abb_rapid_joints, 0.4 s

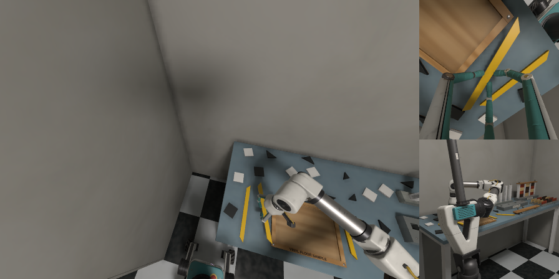R joints 131 63 -104 121 -77 91 134, 460 -214 49, 2 1 -100, -22 97 0, 25, tips 0 -19 199, 16 9 199, -16 9 199. Torso joints 161. Base. Camera 279 10 861, 54 13 -83, 23 -97 0
MoveAbsJ [130.6,62.7,-104.1,121.1,-77.0,90.6,134.2], vmax, fine, tool0;
g_MoveTo 24.5;
Set_thumb [0.0,-19.5,199.2];
Set_index [15.7,9.2,198.8];
Set_middle [-15.6,9.5,199.1];
Set_torso [161.3];
Set_base [0.0,0.0,0.0];

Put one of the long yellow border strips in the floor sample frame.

MoveAbsJ [131.7,77.1,-103.6,115.2,-83.1,94.6,73.3], vmax, fine, tool0;
g_MoveTo 9.7;
Set_thumb [0.0,-15.0,198.0];
Set_index [14.1,6.2,197.9];
Set_middle [-13.7,6.6,198.2];
Set_base [0.0,0.1,0.0];
